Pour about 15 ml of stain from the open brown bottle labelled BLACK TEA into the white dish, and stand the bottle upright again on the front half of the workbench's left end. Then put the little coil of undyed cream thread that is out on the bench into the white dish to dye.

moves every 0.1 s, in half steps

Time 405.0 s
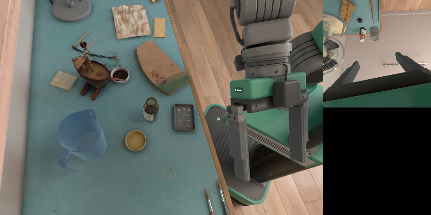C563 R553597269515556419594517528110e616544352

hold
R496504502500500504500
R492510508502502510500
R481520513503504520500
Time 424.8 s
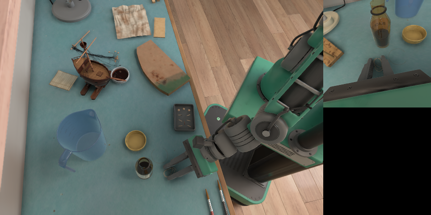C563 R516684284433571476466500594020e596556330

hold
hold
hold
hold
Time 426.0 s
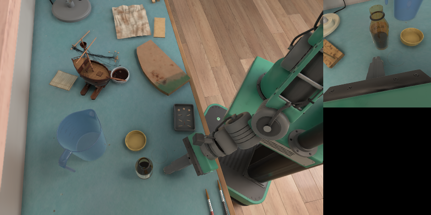C563 R515680286433570476466500594000e598554334

R473472571
R470482589500496500500
R472492599
R476498603500496502500
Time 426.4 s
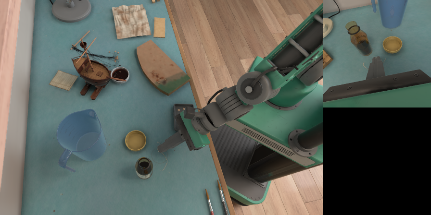C563 R509676303434570474464500593000e601551344

R482502605
R486502605
R490498604500498500500
R492498608
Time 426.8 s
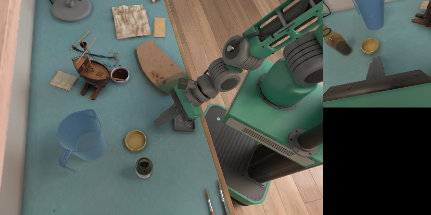C563 R507676322434570473463500593000e601551351

R492496608500498502500
R488494606500498502500
R480490603500498502500
R470488601500498502500
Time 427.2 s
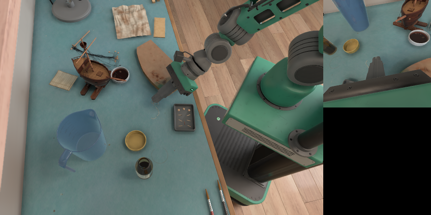C563 R504675346433569471461500592000e599552358

R454486592500496502500
R439484580
R423480565500498500500
R414480556500498502500
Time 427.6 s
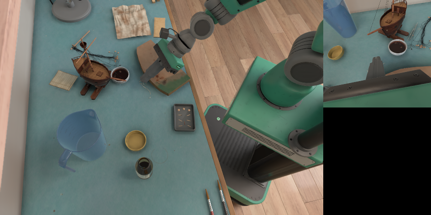C563 R494672362434568470459500591000e591555366

R410484546498498502500
R410490538498498502500
R423508529500498502500
R439528521
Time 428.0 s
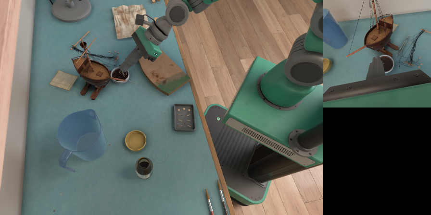C563 R475669372434568467456501590000e579561373

R466540511500500502500
R488540503
R500532500
R502522500
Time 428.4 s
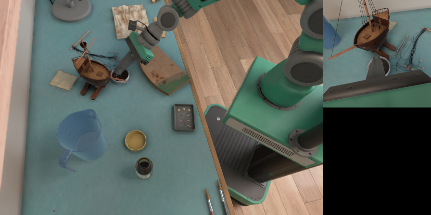C563 R469678374434567467456500590000e573567376

R500510500
hold
hold
hold
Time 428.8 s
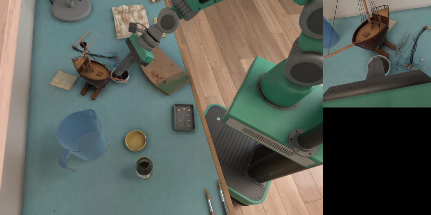C563 R469679374433567467456500590000e572568376

hold
hold
hold
hold
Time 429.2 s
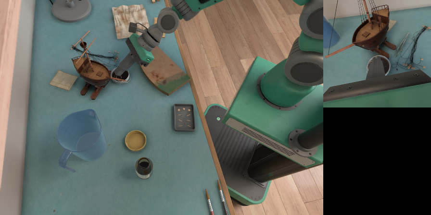C563 R469679374433567467456500590000e572567376

R500500500500500500520
hold
hold
hold
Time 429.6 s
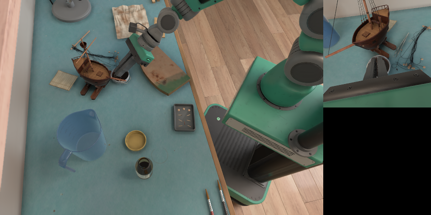C563 R469679374433567467456500590007e572567376

hold
hold
hold
hold
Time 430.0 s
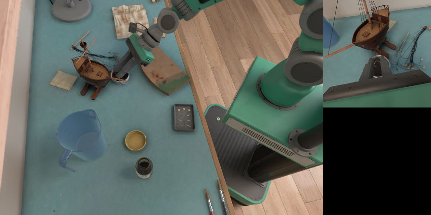C563 R469679374433567467456500590020e572567376

hold
R502494502
R504488502
R510476506
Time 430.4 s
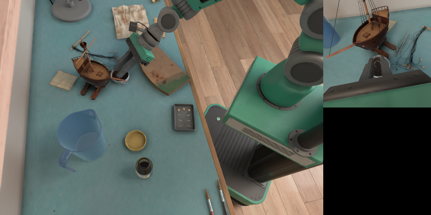C563 R469678374433567467456500590020e573567376

R520466511500500500506
R531454519
R543450524500498500516
R547448526
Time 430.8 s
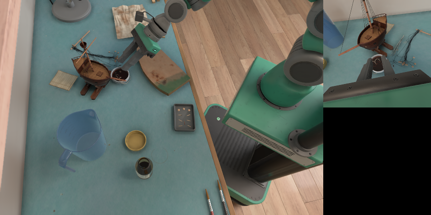C563 R474670377433567467456500590028e580561375

R545448524500500500520
R537454520
R529462513500500500520
R520472507
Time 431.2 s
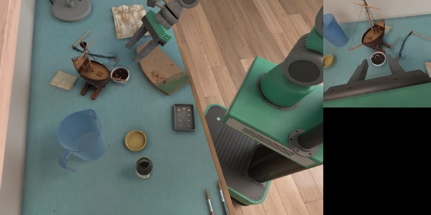C563 R484659382433567468456500590061e589556372

R508482498
R500490498
R500496498
hold
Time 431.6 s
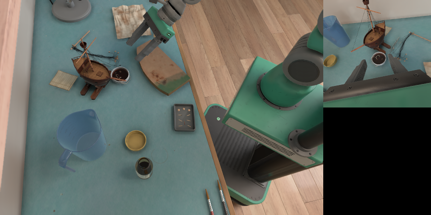C563 R485657382433567468456500590065e591555371

hold
R496504498500498500493
R490510494500494500477
R484518489500486500500
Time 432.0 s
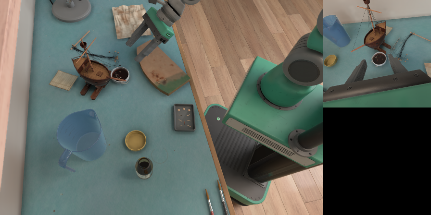C563 R484658381434567466454500589065e590556372

R479522487500480500463
R475528483498472500500
R473530479500466500466
R473532481500464500500
